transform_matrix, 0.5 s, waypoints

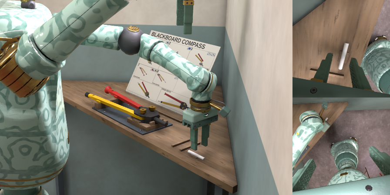R 472 -86 444, 0 0 -100, -10 -100 0, 110. L 561 8 45, 1 1 -100, -88 -48 -1, 36. Base. Camera 169 -1223 662, 17 93 -34, 98 -17 0
right matrix: 0.995 -0.096 -0.003 0.472 -0.096 -0.995 -0.001 -0.086 -0.003 0.001 -1.000 0.444; gripper: 0.110
left matrix: 0.476 -0.879 0.011 0.561 -0.879 -0.476 0.007 0.008 0.000 -0.013 -1.000 0.045; gripper: 0.036
base: 0.000 0.000 0.000

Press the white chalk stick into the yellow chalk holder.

left matrix: 0.484 -0.875 0.010 0.554 -0.875 -0.484 0.007 0.008 -0.001 -0.012 -1.000 0.012; gripper: 0.017
